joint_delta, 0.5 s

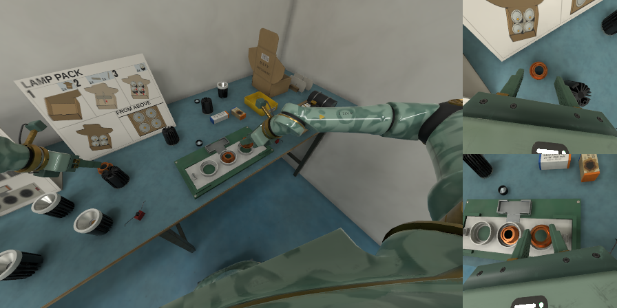R joints 81 63 -90 120 -145 53 26, 528 -215 70, 55 33 -77, 51 -86 -1, 37. L joints 103 61 -111 93 -103 48 -10, 599 332 74, 44 -25 -86, -50 -87 0, 62. Torso joints 270. Base. Camera 165 -25 497, 58 -20 -79, -33 -94 0

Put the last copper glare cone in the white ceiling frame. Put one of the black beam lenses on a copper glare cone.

R492495500496490497507495 L483489501487499483505500 B500500500
